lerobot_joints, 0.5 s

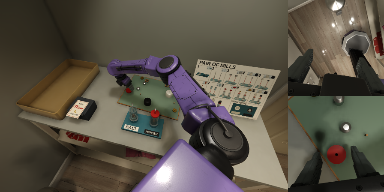R joints 92 35 60 56 -66 -87 -44, 630 -400 60, 1 -34 -94, -100 -6 1, 61. L joints 170 -17 -49 100 51 -104 -17, 364 434 458, 0 0 -100, 0 -100 0, 94. Torso joints 831. Base. Head -43 50. Camera 107 -53 683, 47 -45 -76, -69 -73 0
{"right_j1.pos": 91.5, "right_j2.pos": 35.5, "right_j3.pos": 60.3, "right_j4.pos": 56.3, "right_j5.pos": -66.3, "right_j6.pos": -87.2, "right_j7.pos": -44.3, "right_grip.pos": 65, "left_j1.pos": 169.7, "left_j2.pos": -16.9, "left_j3.pos": -49.0, "left_j4.pos": 100.3, "left_j5.pos": 51.4, "left_j6.pos": -103.8, "left_j7.pos": -17.3, "left_grip.pos": 100, "t1.pos": 831.0, "forward.pos": 0.0, "left.pos": 0.0, "turn_left.pos": 0.0, "pan.pos": -43.3, "tilt.pos": 49.5}

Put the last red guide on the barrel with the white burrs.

{"right_j1.pos": 89.6, "right_j2.pos": 34.5, "right_j3.pos": 59.9, "right_j4.pos": 54.6, "right_j5.pos": -67.3, "right_j6.pos": -84.6, "right_j7.pos": -45.2, "right_grip.pos": 65, "left_j1.pos": 169.7, "left_j2.pos": -16.9, "left_j3.pos": -49.0, "left_j4.pos": 100.2, "left_j5.pos": 51.4, "left_j6.pos": -103.9, "left_j7.pos": -17.3, "left_grip.pos": 100, "t1.pos": 831.0, "forward.pos": -0.1, "left.pos": 0.0, "turn_left.pos": 0.0, "pan.pos": -43.3, "tilt.pos": 49.5}
